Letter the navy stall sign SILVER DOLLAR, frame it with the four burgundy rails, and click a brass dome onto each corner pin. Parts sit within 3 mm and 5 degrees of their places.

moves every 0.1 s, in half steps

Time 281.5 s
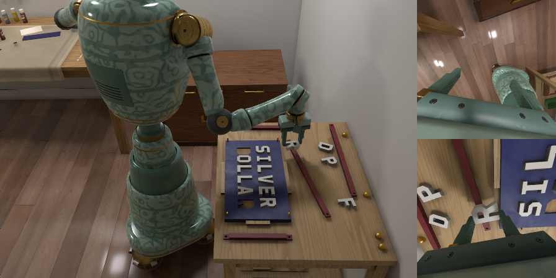C540 R569747527501600500401501488053e502699508 L391746698499600499585500447110e331668667

R430500408498508502500e418490459
R430500410500508500500e419488467
R432500412500506500500e419486473
R432500410500506500500e424484478
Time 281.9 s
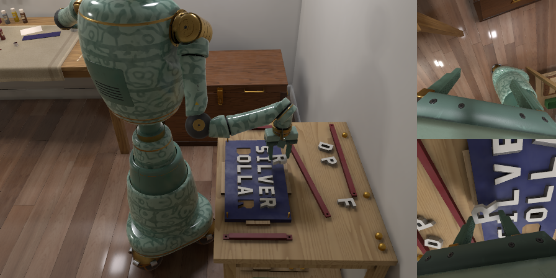C540 R554747508501600500400501493053e484696501 L391746698499600499585500447110e331668667

R430500408500508502500e426482482
R430500410498508502500e431482486
R432500412498506500500e435480490
R432500412500506500500e439480493
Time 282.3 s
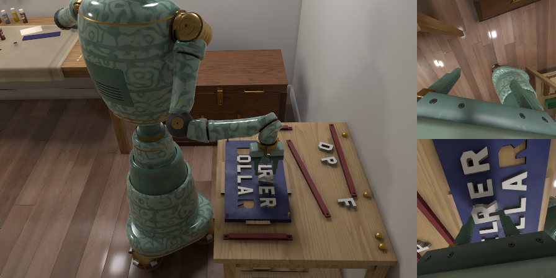C540 R539747488500600500400500499053e469693498 L391746698499600499585500447110e331668667

R432500410500508500500e448480497
R434500413498508500500e454482498
R441500421498506500500e464482497
R454508438e476490502
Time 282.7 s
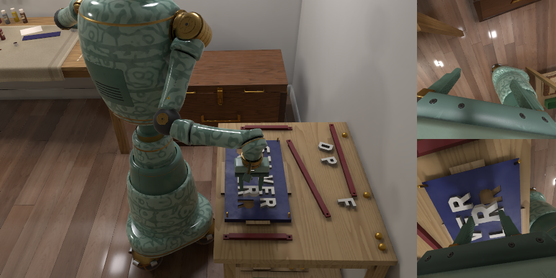C540 R525747471500600500400500504053e459688498 L391746698499600499585500447110e331668667

R468516459500502500500e488498505
R484518481e497506506
R495514494
R500510500
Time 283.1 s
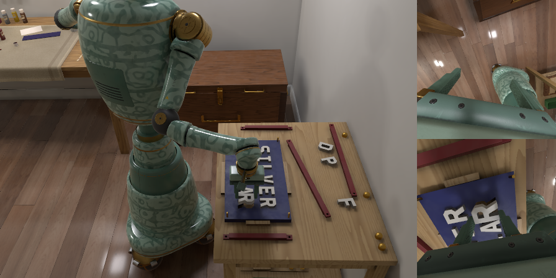C540 R522750467500600500400500504053e457689499 L391746698499600499585500447110e331668667

R500508500
hold
hold
R502500500
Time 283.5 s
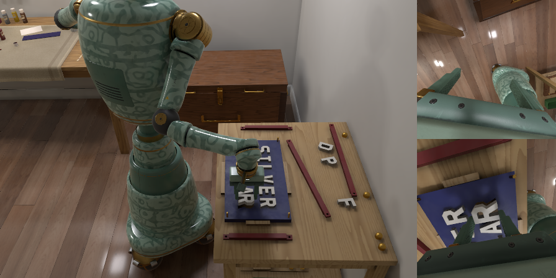C540 R522751467500600500400500504053e458689499 L391746698499600499585500447110e331668667

hold
hold
hold
R498504500
R498510500
